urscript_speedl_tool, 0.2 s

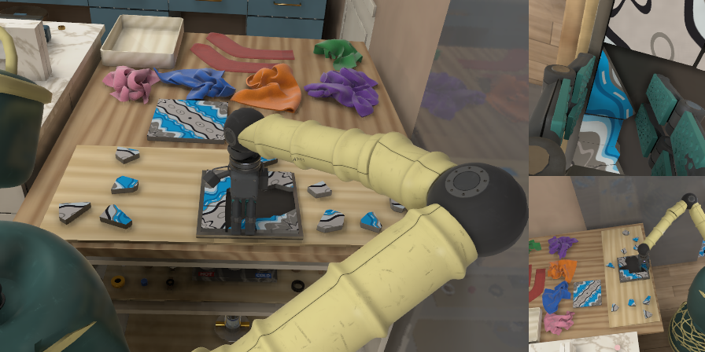R 1 753 834, 1 100 0, -4 0 100, 50. Base. Camera 1615, 4 60 80, 100 -6 0

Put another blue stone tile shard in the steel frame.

speedl(in_tool([0.002, 0.001, -0.057, 0.00, 0.01, -0.02]), a=5)
rq_move(140)
set_base([0.000, 0.000, 0.00])
